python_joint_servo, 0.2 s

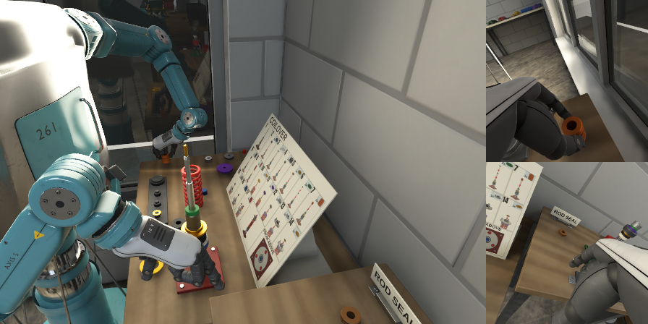R joints 17 17 -5 134 17 -102 23, 439 -220 920, 0 14 -99, 100 -4 0, 72, tips 15 -12 123, 16 105 124, 6 44 74. L joints 58 74 -104 104 88 -80 -115, 160 448 746, -19 36 -91, 89 46 0, 13, tips 15 -27 124, 16 -65 125, 6 -44 65. Torso joints 302. Base. Camera 573 -535 1329, -10 85 -51, 99 12 0
right.servo_j([0.290, 0.289, -0.086, 2.332, 0.299, -1.777, 0.402])
right.gripper.move(0.072)
right.move_thumb(0.015, -0.012, 0.123)
right.move_index(0.016, 0.105, 0.124)
right.move_middle(0.006, 0.044, 0.074)
left.servo_j([1.020, 1.297, -1.823, 1.815, 1.533, -1.396, -1.999])
left.gripper.move(0.013)
left.move_thumb(0.015, -0.027, 0.124)
left.move_index(0.016, -0.065, 0.125)
left.move_middle(0.006, -0.044, 0.065)
torso.move(0.302)
base.move(0.000, 0.000, 0.000)

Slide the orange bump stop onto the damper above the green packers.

right.servo_j([0.290, 0.289, -0.085, 2.331, 0.300, -1.777, 0.402])
right.move_index(0.016, 0.106, 0.124)
left.servo_j([1.071, 1.300, -1.773, 1.885, 1.598, -1.467, -1.899])
left.gripper.move(0.000)
left.move_thumb(0.017, -0.046, 0.118)
left.move_index(0.018, -0.046, 0.119)
left.move_middle(0.006, -0.044, 0.064)
